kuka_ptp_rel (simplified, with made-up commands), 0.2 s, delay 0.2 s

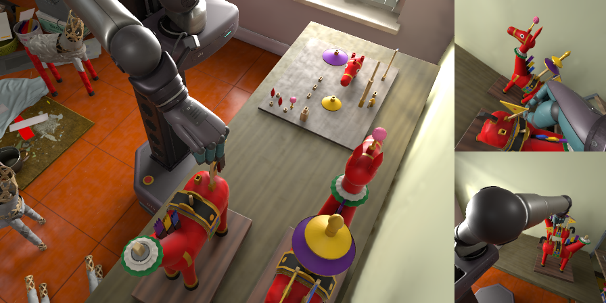R joints 104 56 87 95 -41 46 -25, 454 -328 1094, 6 -1 -100, 99 11 6, 0, tips 15 36 124, 16 53 126, 6 44 67, -10 41 60, -22 41 54. Torso joints 717. Base. Camera 734 -622 1672, -37 45 -81, 77 63 0

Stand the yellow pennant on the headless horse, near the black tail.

GRIP(15.7)
SET_thumb({thumb_x -0.2, thumb_y -8.0, thumb_z 0.1})
SET_index({index_x -2.0, index_y 12.8, index_z -0.8})
SET_middle({middle_x 0.0, middle_y 0.0, middle_z 3.1})
SET_ring({ring_x 0.2, ring_y -0.7, ring_z 2.6})
SET_little({little_x 0.2, little_y -0.9, little_z 2.2})
